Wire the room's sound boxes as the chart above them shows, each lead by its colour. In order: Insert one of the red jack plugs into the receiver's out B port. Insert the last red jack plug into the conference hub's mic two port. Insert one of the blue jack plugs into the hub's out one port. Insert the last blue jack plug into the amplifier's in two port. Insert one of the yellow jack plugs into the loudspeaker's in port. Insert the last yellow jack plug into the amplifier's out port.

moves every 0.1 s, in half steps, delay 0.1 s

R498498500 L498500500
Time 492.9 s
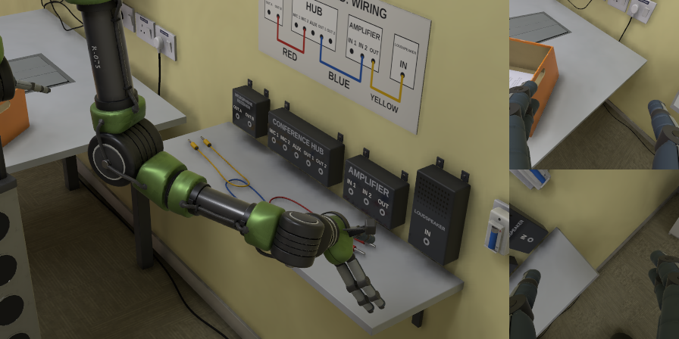C529 R553715541564575520496529404126t500425646i512574647m488574647e443661554 L342715736523555580597493477126t500575645i512426647m488426647e359661627

hold
R498500500
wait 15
R500498498t500501500i500499500m500499500 L500500498t500499500i500501500m500501500
R502494500496496496500t500509500i500491500m500491500 L508500503503506506500t500491500i500509500m500509500
R504488502489492491500t500512500i500488500m500488500 L521502508503512512500t500488500i500512500m500512500
R509482507481486486500t500511499i500489499m500489499 L536506515506520522500t500489500i500511500m500511500
R511476509474482482500t500510499i500490499m500490499 L548508520509526529500t500489500i500511500m500511500
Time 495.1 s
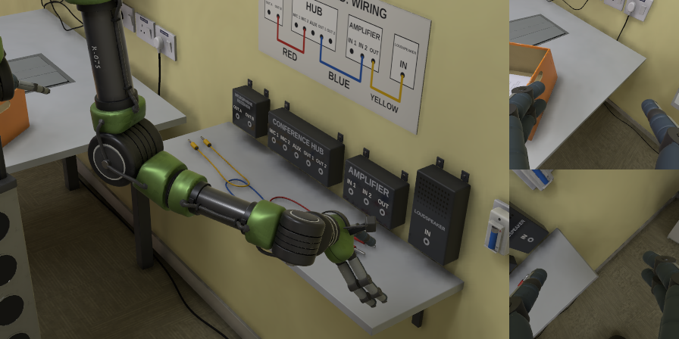C529 R554714542565573519499526403111t500435646i512563647m488563647e443661554 L344715737524555580596498473112t500565646i512436647m488436647e359661627

R513472513472478479500t500511500i500489500m500489500 L556508521511530533500t500489500i500511500m500511500
R513472513472476479500t500512500i500488500m500488500 L560506521513532533500t500489500i500511500m500511500
R511470515472476477500t500512500i500488499m500488499 L562506518513532533500t500489500i500511500m500511500
R511470515472478479500t500512495i500488494m500488494 L562504516515534533500t500489497i500511496m500511496
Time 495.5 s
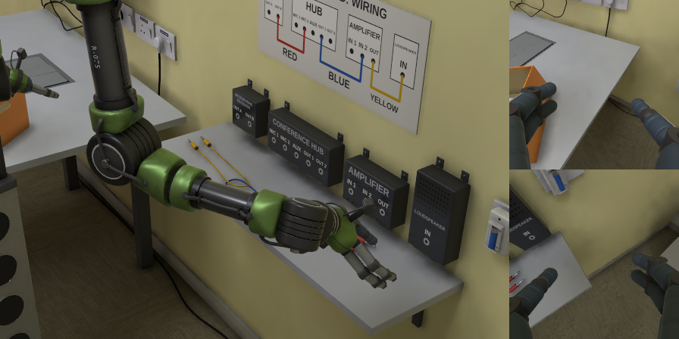C529 R557710544572568516514509401084t500449645i512550647m488550647e442661554 L354716740527555579589518457086t500552646i512449647m488449647e358661628

R509468515472478479500t500512490i500487489m500487489 L562502514515534531500t500489493i500511492m500511492
R509468515474476478500t500513485i500487486m500487486 L562502514515534531500t500488486i500513485m500513485
R510468517474476478500t500512489i500489490m500489490 L563500512517534529500t500488486i500512487m500512487
R508468517474476478500t500511493i500490494m500490494 L563500510517534529500t500489491i500511492m500511492
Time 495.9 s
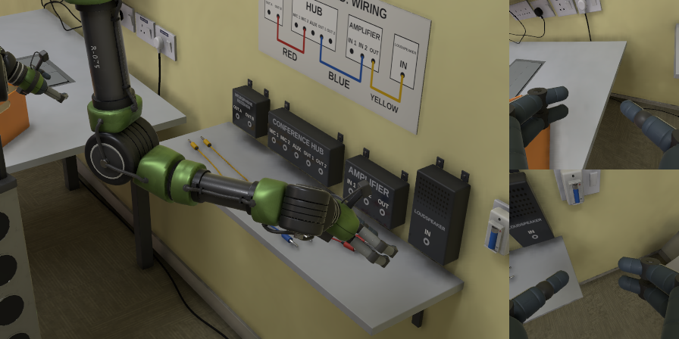C529 R558705546577562516526492404054t500463636i512534636m488534636e441661555 L364717743532554578575535445058t500539639i512463639m488463639e357661629

R506468520476478480500t500510497i500491498m500491498 L565498508519536528500t500489496i500510497m500510497
R504470520476478480500t500506499i500494499m500494499 L565498506519536528500t500491499i500506500m500506500
R504470520476478480500t500505500i500495500m500495500 L567496504519536526500i500505500m500505500
R504470522476476480500t500503499i500498499m500498499 L566496502519536526500t500497498i500502499m500502499
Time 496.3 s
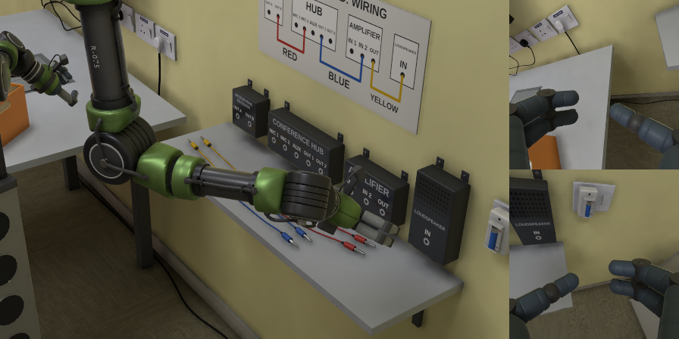C529 R560699550583553518537472411030t500476629i512523630m488523630e441661556 L377717745540551576552555435031t500524630i512476631m488476631e357661630

R502468522476476480500t500511495i500492497m500492497 L568496500521536526500t500490495i500509497m500509497
R502468522476476480500t500504498i500497499m500497499 L568494500521536526500t500497499i500502499m500502499
R500470522476476480500t500509496i500493498m500493498 L568494498520536524500t500492497i500507498m500507498
R500470524476476480500t500496503i500502502m500502502 L568492496522536524500t500504503i500498502m500498502
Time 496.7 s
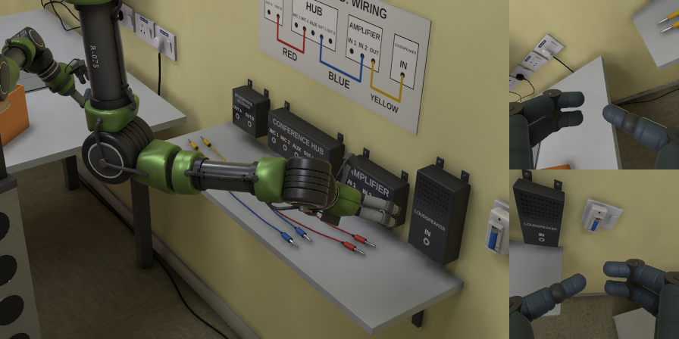C529 R561694554586546523545455423018t500483626i512518629m488518629e440661556 L389716745548550572528569434019t500518627i512481629m488481629e356661631

R498470524478476482500 L568492492522536522500
R496470522478478482500 L569492490522538522500t500505503
R496470522478478482500 L569490488522538522500m500499500
R494472525478478482500 L569490486522538522500
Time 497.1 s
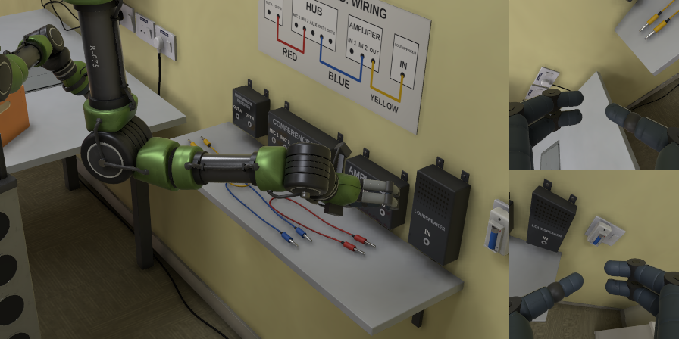C529 R561689559587540529549440436022t500480629i512519630m488519630e439661556 L401715744556548568504580440023t500521629i512480631m488480631e356661632

R494472525478476482500 L569490484522538520500
R492472525478476482500 L571490481524538520500
R490472525478476482500 L570490479524538520500
R490474525478476484500 L570490475524536520500
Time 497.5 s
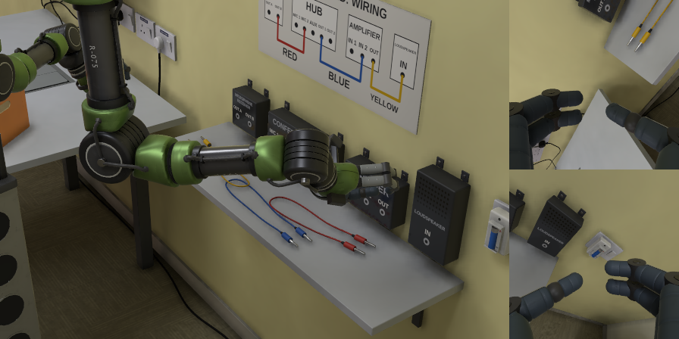C529 R560684563586535536549428452023t500479629i512519631m488519631e438661557 L414714741564547560481586453024t500521630i512480631m488480630e357661634

R490474525478476484500 L570488473524536520500
R488474525478476484500 L570488471524538518500
R488474525478478484500 L570486471524538518500
R486476523478478484500 L567488470526538518500
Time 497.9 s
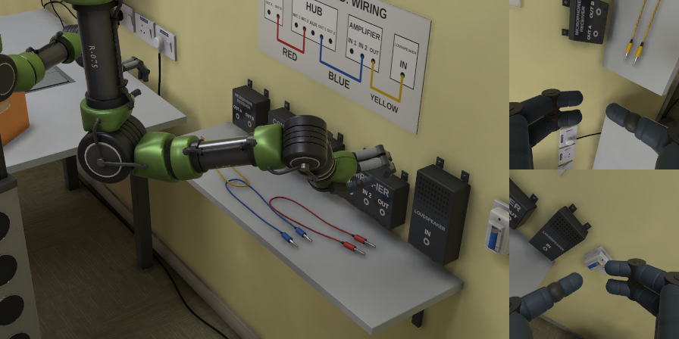C529 R559680567584532543548419467023t500479629i512519631m488519631e437661557 L425712738570547553464588469024t500521630i512480631m488480630e357661634

R486476523478478484500 L567488466526538518500
R484478524478476484500 L565488462526538518500
R484478524480476484500 L565486460526538516500
R484480522481476486500 L564486458526538516500
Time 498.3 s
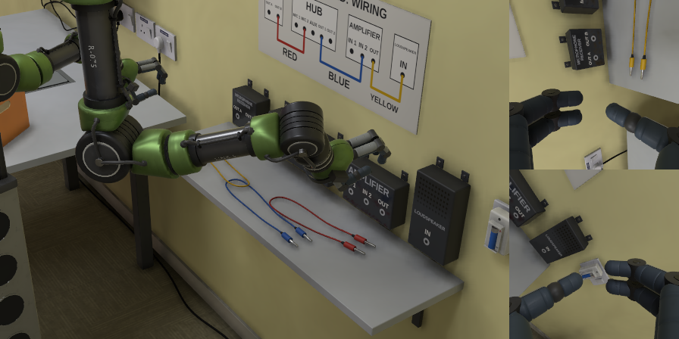C529 R557676572581530550543411484023t500479629i512519631m488519631e436661557 L437710732576548544450586492024t500521630i512480631m488480630e358661635

R482478522481476486500 L564486458526538516500
R482480522479478486500 L564486456526538516500
R480480522479478486500 L562486454526538516500
R480480522479478486500 L562484452527538514500
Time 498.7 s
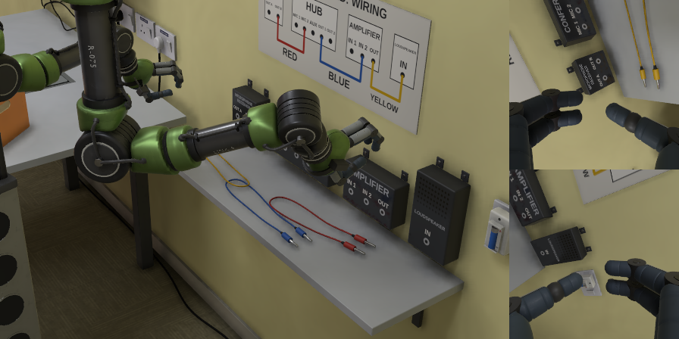C529 R554673577576530558535406503023t500479629i512519631m488519631e435661557 L450708724580550532442579520024t500521630i512480631m488480630e360661636

R480480520481476486500 L559484448527538514500
R480482520481476486500 L559484446527538514500
R478484518479476486500 L557484444527536514500
R478484518479478486500 L557484442529536513500
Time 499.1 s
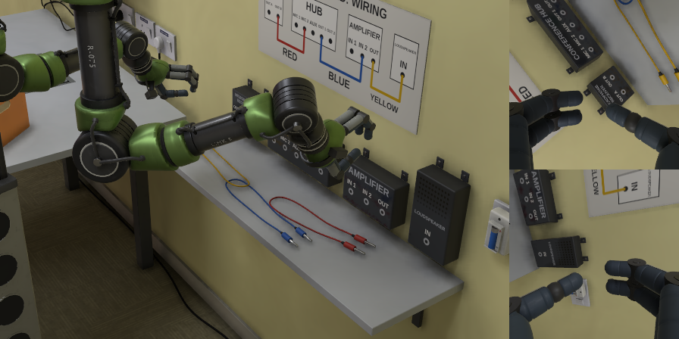C529 R550670580570531564526405518023t500479629i512519631m488519631e434661557 L461705715582553522443569545024t500521630i512480631m488480630e361661636

R477484516479478488500 L555484441529536513500
R477482516481478488500 L553482439529538511500
R475484516479478488500 L551482439529538511500
R475484514479478488500 L550482437529538511500
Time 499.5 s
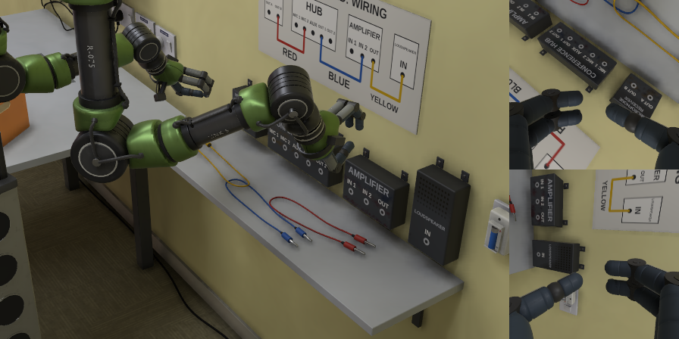C529 R547668583564534569517406531023t500479629i512519631m488519631e433661557 L469703706581556515449556565024t500521630i512480631m488480630e362661636

R475486512479478488500 L548482435529536511500
R475486512479478488500 L548480433529536511500
R475488512479476488500 L546480431531536511500
R473486511479478488500 L544478430531536509500
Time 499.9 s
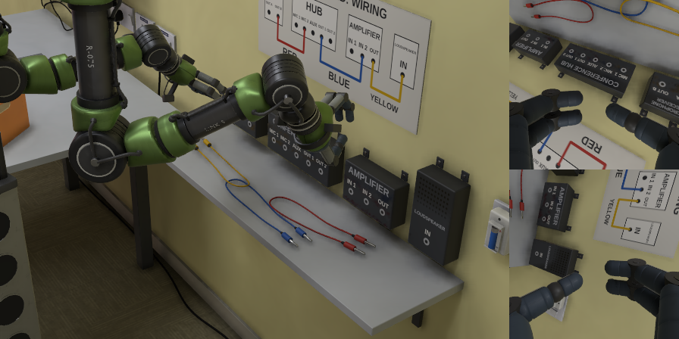C529 R543665586558539572505410544023t500479629i512519631m488519631e432661557 L478701695580560507462540583024t500521630i512480631m488480630e364661636

R473488509479478490500 L542480428533536509500
R473488509479478490500 L540478428533536507500
R473488509479478490500 L539478426533536507500
R474486506479478488500 L537476424533534507500
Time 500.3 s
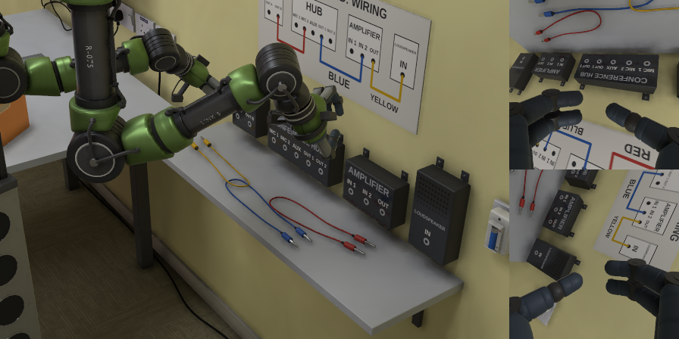C529 R538663588550546574491418556023t500479629i512519631m488519631e431661557 L487697681577564502482518597024t500521630i512480631m488480630e365661635

R474488504479478490500 L535476422533534507500
R472488505479478490500 L533474421533534507500
R472488503479478490500 L531474419533534507500
R472488503479478490500 L528472417535534505500
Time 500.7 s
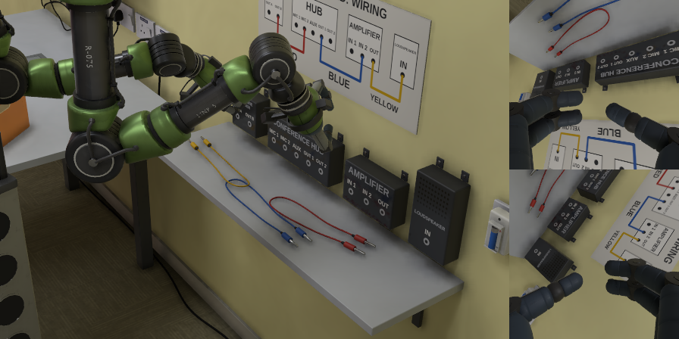C529 R534662589543552574478427564023t500479629i512519631m488519631e430661557 L493693668574568500501498600024t500521630i512480631m488480630e367661634

R472488501479480490500 L526472417534534503500
R472488499477480490500 L524472415534534503500
R472488497477480492500 L522470414536532503500
R472490497477480492500 L518468414536532501500
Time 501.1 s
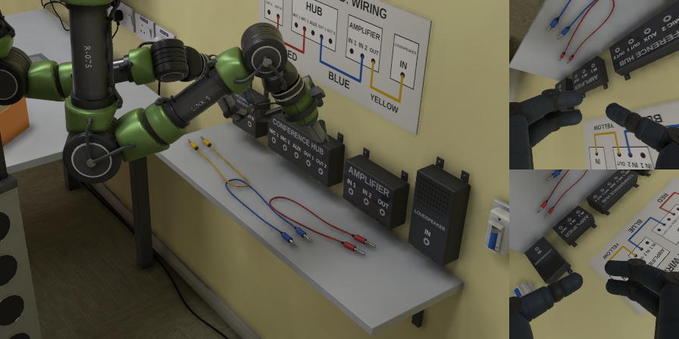C529 R530660589538558572467436569023t500479629i512519631m488519631e429661556 L498689656572570500519481596024t500521630i512480631m488480630e368660633

R476490498481482494500 L515472426530526501500
R482492498485486493500 L511478443522522500500
R488494499 L505486465
L501494484506506499500
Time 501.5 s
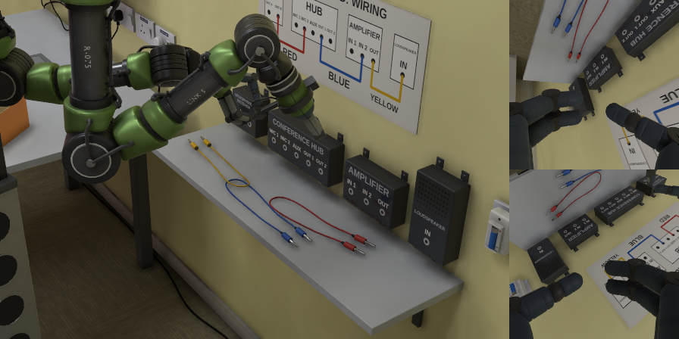C529 R526659588533565568457446572023t500479629i512519631m488519631e428661556 L502684642571570502535462586024t500521630i512480631m488480630e370660631

hold
L496498498
hold
hold
hold
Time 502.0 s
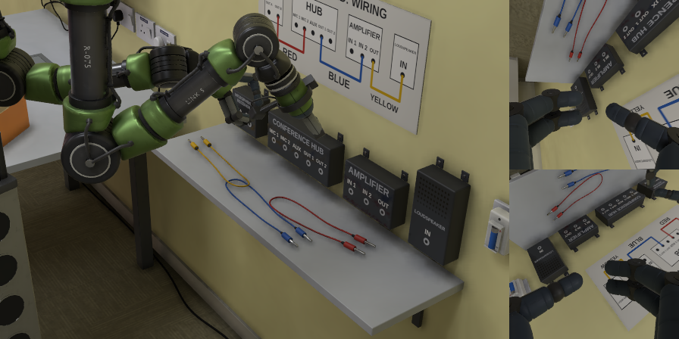C529 R526659588533566568456447572023t500479629i512519631m488519631e428661556 L502684641571570502536461585024t500521630i512480631m488480630e370660631

R496498498
R494496499 L496498500
L494498501
hold
hold
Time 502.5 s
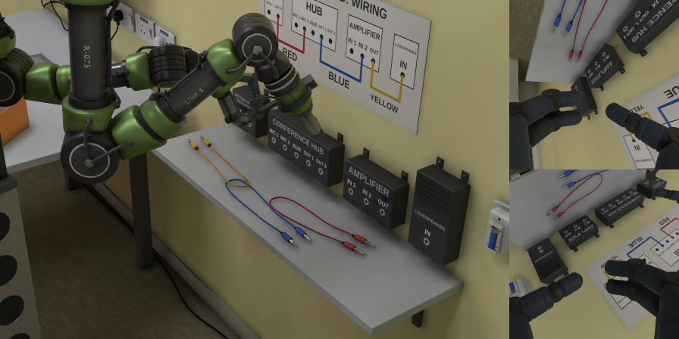C529 R525659588533566568456447572023t500479629i512519631m488519631e428661556 L501684641571570502536461585024t500521630i512480631m488480630e370660631

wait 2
R496504500e502506500 L498506498e500506500
R496516500e502518500 L498518500e500518500
R496532500e502534500 L498532500e500534500
R498546500e500546500 L498546500e500546500
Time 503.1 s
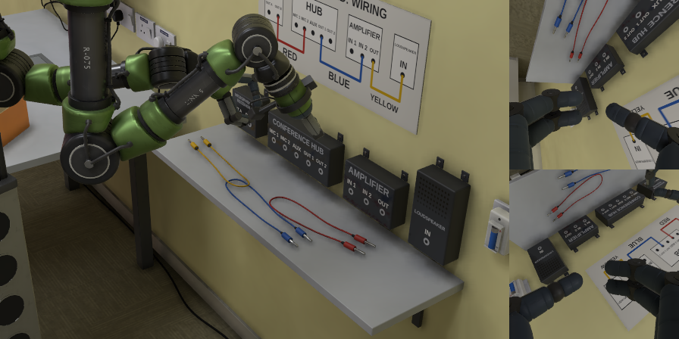C529 R525659588533566568456447572023t500479629i512519631m488519631e428662556 L501684640571570502536461585024t500521630i512480631m488480630e369661631

R498558500e496552500 L498558500e498552500
R498564498e494552499 L496562498e498554500
R496560498e494552501 L496558498e498554500
R496554498e498552500 L496554498e498554500
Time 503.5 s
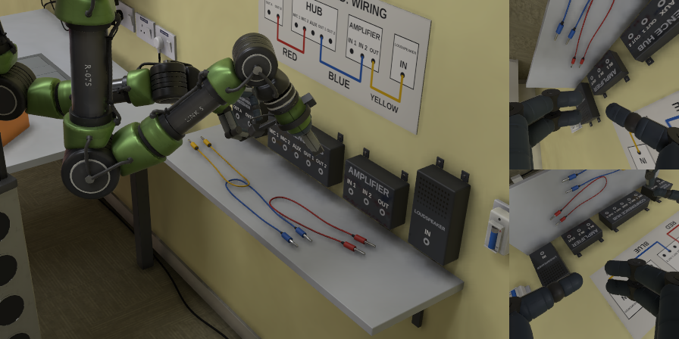C529 R525669588533566568456447572023t500479629i512519631m488519631e427670556 L501694641571570502536461585024t500521630i512480631m488480630e369669631

R496550500e500552500 L498552500e500552500
R496548500e504552500 L498548500e500552500
R496552500e502552500 L498550500e500552500
R498552500e502554500 L498550500e500554500
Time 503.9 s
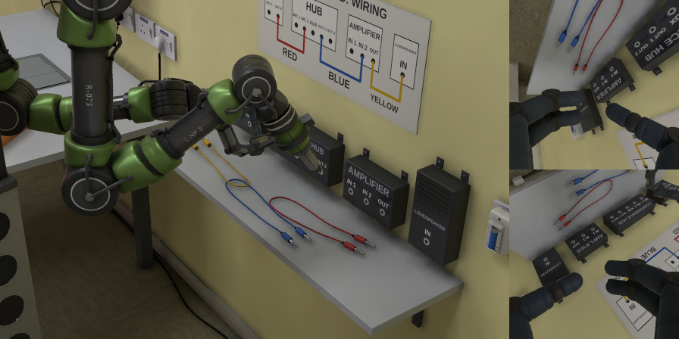C529 R525679588533566568456447572023t500479629i512519631m488519631e426679556 L501704641571570502536461585024t500521630i512480631m488480630e369679631

R496550498e502554500 L496550500e500554500
R496550498e502554500 L496550498e500554500
R496550498e502554500 L496552498e500554500
R498552500e502554500 L498552498e500554500
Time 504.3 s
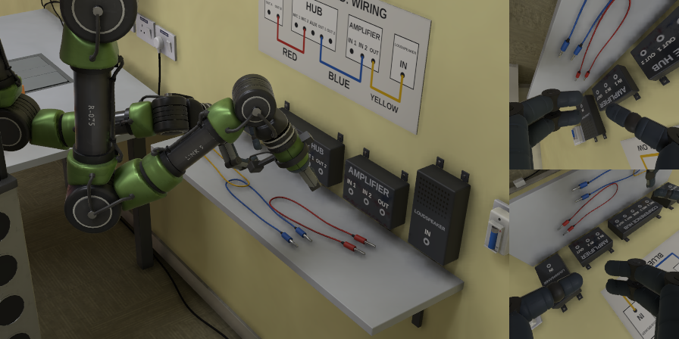C529 R525686588533566568456447572023t500479629i512519631m488519631e427688556 L501711641571570502536461585024t500521630i512480631m488480630e369688631

R498550500e504554500 L498550500e500554500
R498542500e510554501 L498542500e502554500
R498528500e510542501 L498528500e502542500
hold
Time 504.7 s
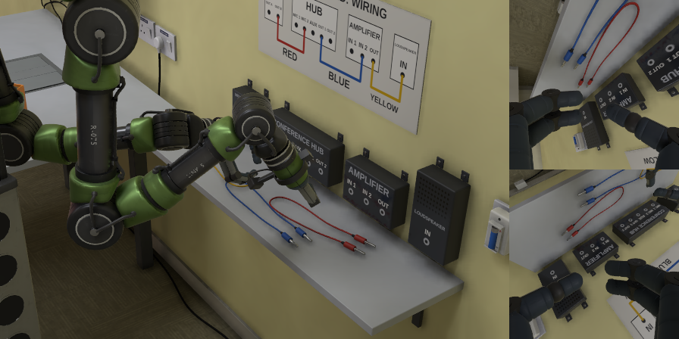C529 R525696588533566568456447572023t500479629i512519631m488519631e427697556 L501721641571570502536461585024t500521630i512480631m488480630e369697631

hold
hold
R496500498
B505497496
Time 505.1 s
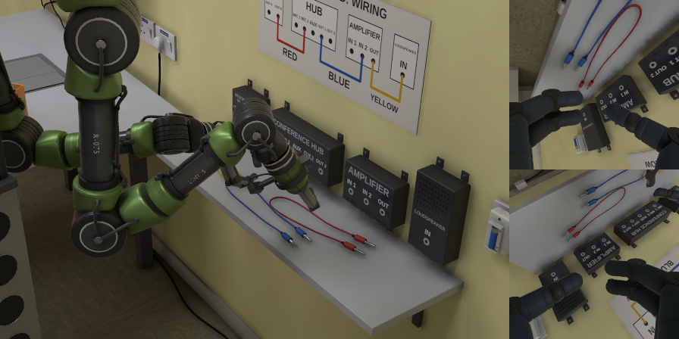C529 R525698588533566568456447572023t500479629i512519631m488519631e428700556 L501723641571570502536461585024t500521630i512480631m488480630e369700631

B515491486
B529484474
B540477465
B548472459
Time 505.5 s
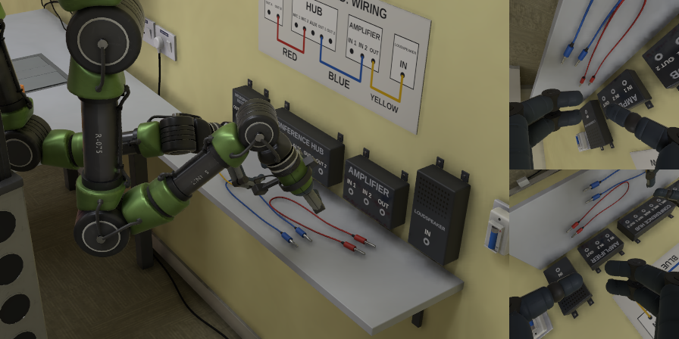C529 R530697584536565567458447574023t500479629i512519631m488519631e433700556 L508722638572570499539461583024t500521630i512480631m488480630e378700633

B550470456
B547472458
B539476465
B528483474
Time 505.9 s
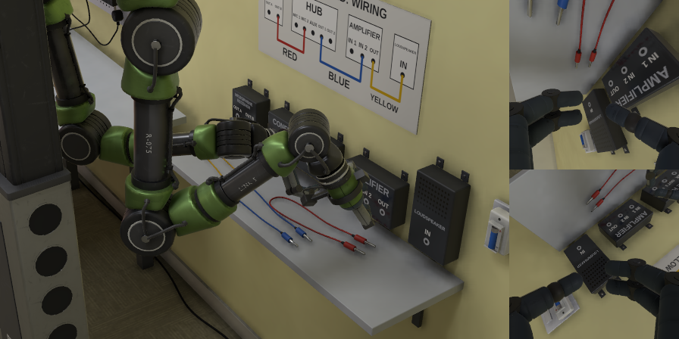C529 R552699575542566562467447578023t500479629i512519631m488519631e453700556 L537723630570570491548461579024t500521630i512480631m488480630e407700640

B514492486
hold
hold
hold
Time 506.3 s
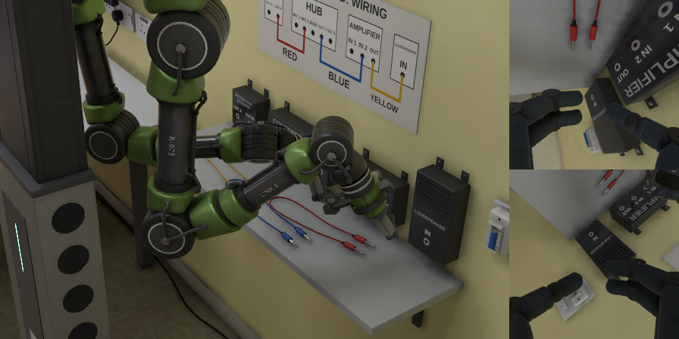C529 R563699566546566560472447580023t500479629i512519631m488519631e460700556 L551723622570571487554461575024t500521630i512480631m488480630e418700641

hold
hold
hold
hold
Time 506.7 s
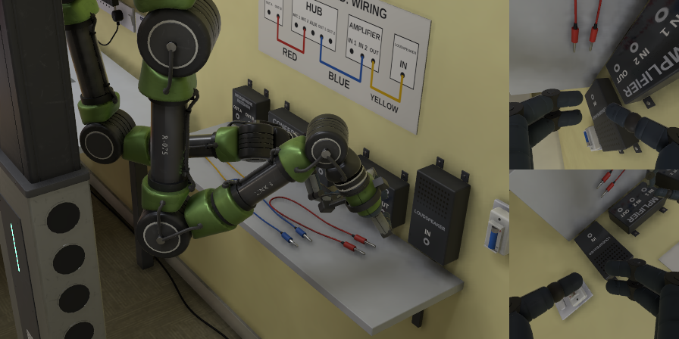C529 R561698567546566560472447580023t500479629i512519631m488519631e460700556 L549723623570570487553461575024t500521630i512480631m488480630e419700641

hold
hold
hold
hold
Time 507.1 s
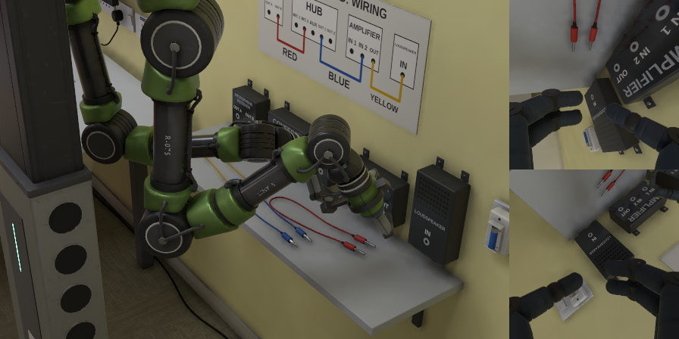C529 R562698567546566560472447580023t500479629i512519631m488519631e460700556 L550723623570570487553461575024t500521630i512480631m488480630e419700641

hold
L500506500501500506500
L502514500503500514500
L506528501504500526500
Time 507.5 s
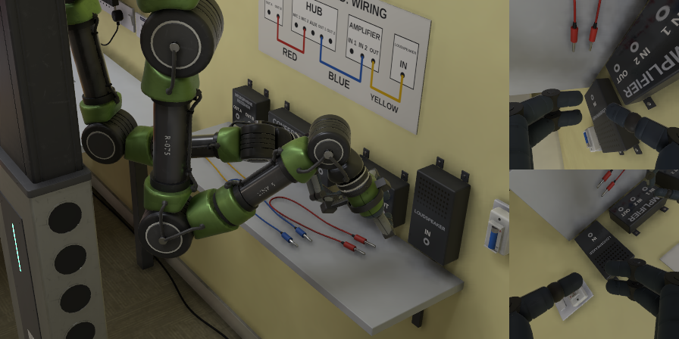C529 R562698567546566560472447580023t500479629i512519631m488519631e460700556 L550723623569571487554462575024t500521630i512480631m488480630e419700641

L510536501505502534500
L510544501506502540500
L510544501508502541500
L510544501508502541500
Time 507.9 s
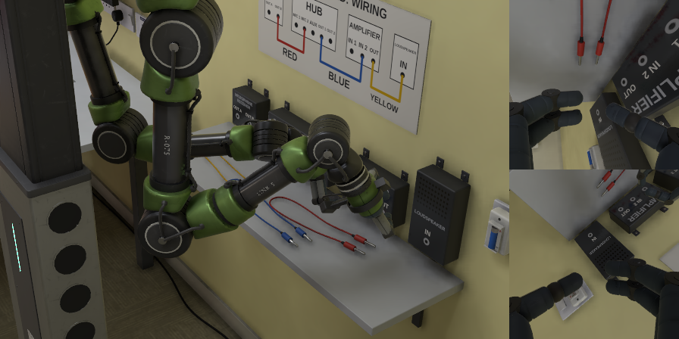C529 R562698567546566560472447580023t500479629i512519631m488519631e460700556 L551730623556582489560469574024t500521630i512480631m488480630e426698639

L510544501508502541500
L512546501506502542500
L512546501506502542500
L512546501506502542500
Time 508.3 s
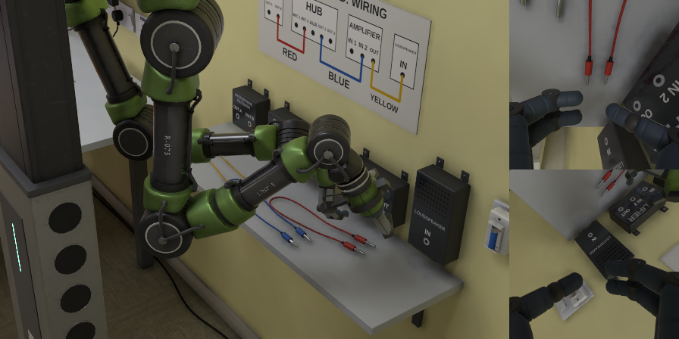C529 R562698567546566560472447580023t500479629i512519631m488519631e460700556 L553737623537593492566480572024t500521630i512480631m488480630e439695637

L510544501508502539500
L508538501505500534500
L506528499504500526500
L502516502503500516500
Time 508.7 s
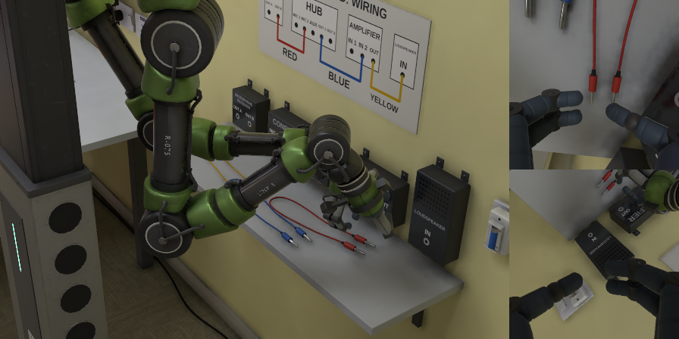C529 R562698567546566560472447580023t500479629i512519631m488519631e460700556 L555746624511599495570496571024t500521630i512480631m488480630e452688634

hold
hold
hold
hold
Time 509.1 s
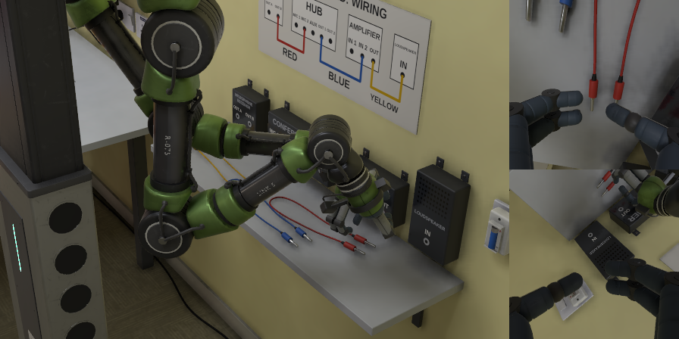C529 R562698567546566560472447580023t500479629i512519631m488519631e460700556 L555749624504600497570500571024t500521630i512480631m488480630e457685633

L496510500
L494524501498498500500
L492546503
L492558503498496498500
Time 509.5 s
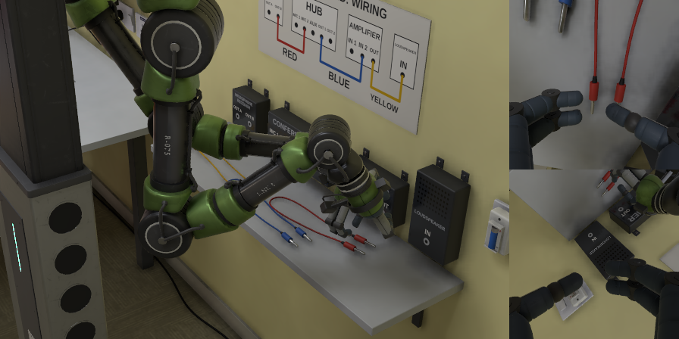C529 R562698567546566560472447580023t500479629i512519631m488519631e460700556 L555750624504600496570500571024t500521630i512480631m488480630e457685633

L494558503
L496548500
L496534500500500500500
L496522500
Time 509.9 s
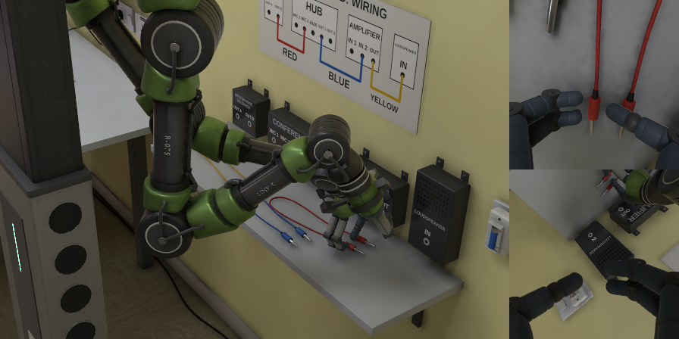C529 R562698567546566560472447580023t500479629i512519631m488519631e460700556 L554761624504600496569500572024t500521630i512480631m488480630e458685633

L496512500
hold
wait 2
Lt500496500i500505499m500505500
hold
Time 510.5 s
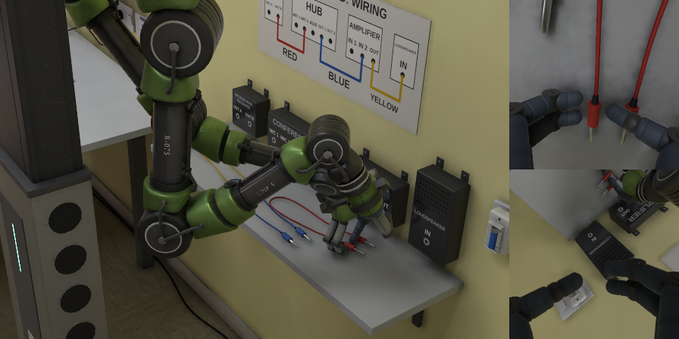C529 R562698567546566560472447580023t500479629i512519631m488519631e460700556 L554762624504600496569500572023t500521629i512480631m488480630e459684633

Lt500496501i500505500
L496502500t500496501i500505500m500505500
Lt500496501i500505500m500505500
Lt500496500i500505500m500505500
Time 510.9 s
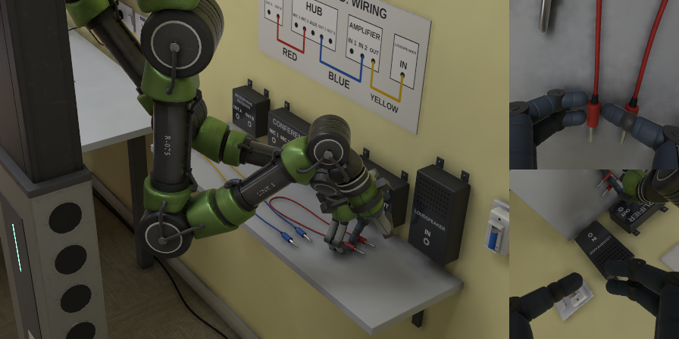C529 R562698567546566560472447580023t500479629i512519631m488519631e460700556 L554763624504600496569500572013t500516629i512485631m488486630e459684633

Lt500501500i500505500m500499500
Lt500496498i500503498m500504498
Lt500486490i500510493m500511493
Lt500478483i500516489m500518489
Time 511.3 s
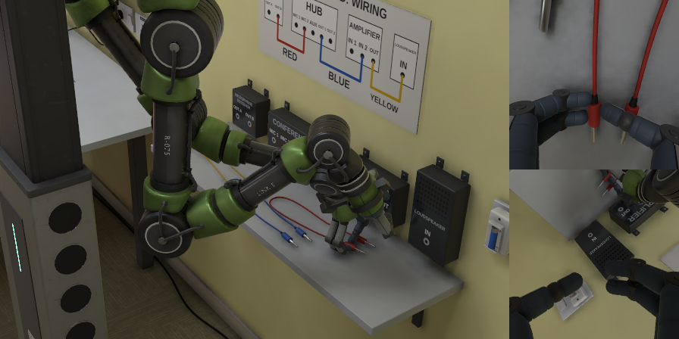C529 R562698567546566560472447580023t500479629i512519631m488519631e460700556 L554763624504600496569500572009t500514629i512489631m488487631e459684633

L496496500t500477480i500518487m500519487
L496488500t500479483i500518488
L498476500
L498464500t500482486
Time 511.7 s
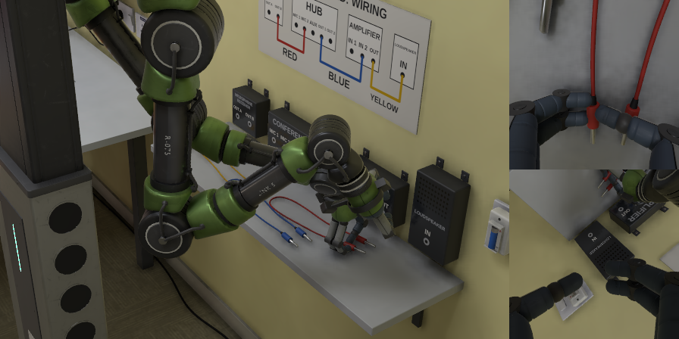C529 R562698567546566560472447580023t500479629i512519631m488519631e460700556 L554762624504600496569501572003t500509624i512490629m488488630e458684633

L498454500
L498446500
L498446500
L498452500
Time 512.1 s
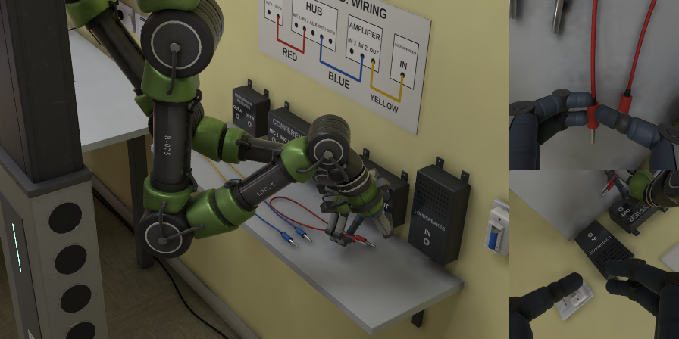C529 R562698567546566560472447580023t500479629i512519631m488519631e460700556 L554756624504600496569500572003t500509624i512490629m488488630e457685633

L496464500
hold
hold
hold
